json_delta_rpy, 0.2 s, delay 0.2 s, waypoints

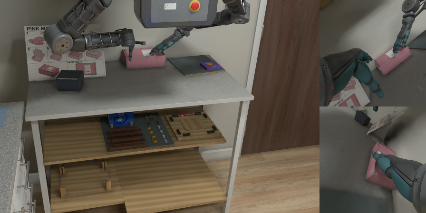R 492 -141 966, 0 -1 -100, 18 98 -1, 29, tips 56 104 74, 27 144 97, 4 153 102, -17 145 97. L 338 126 1069, 43 -8 -90, -89 17 -43, 96, tips 15 12 123, 21 -105 124, 4 -106 126, -12 -106 122. Base. Camera -1502 486 1732, 85 -25 -47, -26 -96 4

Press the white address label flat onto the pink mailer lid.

{"right": {"position": {"x": 0.2, "y": 0.6, "z": 3.6}, "rotation": {"roll": 0.1, "pitch": -0.1, "yaw": -0.5}, "grip": 0.30, "thumb": {"thumb_x": -0.2, "thumb_y": -0.3, "thumb_z": -0.1}, "index": {"index_x": 0.1, "index_y": 0.4, "index_z": 0.4}, "middle": {"middle_x": -0.2, "middle_y": 0.1, "middle_z": 0.0}, "ring": {"ring_x": 0.2, "ring_y": 0.2, "ring_z": 0.2}}, "left": {"position": {"x": 1.5, "y": 0.0, "z": 0.1}, "rotation": {"roll": 0.1, "pitch": -0.1, "yaw": 0.2}, "thumb": {"thumb_x": 0.1, "thumb_y": -0.1, "thumb_z": 0.8}, "index": {"index_x": 0.0, "index_y": -0.2, "index_z": -0.1}, "middle": {"middle_x": 0.1, "middle_y": -0.2, "middle_z": 0.0}, "ring": {"ring_x": 0.0, "ring_y": -0.2, "ring_z": 0.0}}, "base": {"forward": 0.0, "left": 0.4, "turn_left": 0.0}}
